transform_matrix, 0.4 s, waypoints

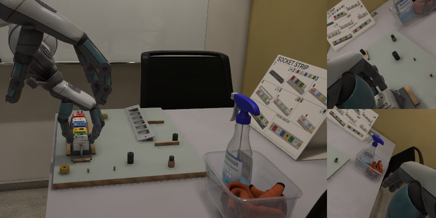R 613 -323 315, 0 0 -100, 100 0 0, 119, tips 21 -14 152, 30 130 154, 6 130 155. L 658 67 71, 1 0 -100, -100 2 -1, 39, tips 21 -28 153, 34 -87 155, 9 -87 154. Base. Camera 638 -946 487, 24 92 -31, 97 -24 5
right matrix: 0.000 1.000 0.000 0.613 1.000 0.000 0.000 -0.323 0.000 0.000 -1.000 0.315; gripper: 0.119; thumb: 0.021 -0.014 0.152; index: 0.030 0.130 0.154; middle: 0.006 0.130 0.155
left matrix: -0.017 -1.000 0.014 0.658 -1.000 0.017 -0.003 0.067 0.003 -0.014 -1.000 0.071; gripper: 0.039; thumb: 0.021 -0.028 0.153; index: 0.034 -0.087 0.155; middle: 0.009 -0.087 0.154
base: 0.000 0.000 0.000

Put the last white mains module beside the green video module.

right matrix: 0.000 1.000 -0.001 0.613 1.000 0.000 0.000 -0.323 0.000 -0.001 -1.000 0.315
left matrix: -0.017 -1.000 0.014 0.658 -1.000 0.017 -0.003 0.067 0.003 -0.014 -1.000 0.060; gripper: 0.024; thumb: 0.022 -0.045 0.150; index: 0.032 -0.081 0.153; middle: 0.009 -0.078 0.152
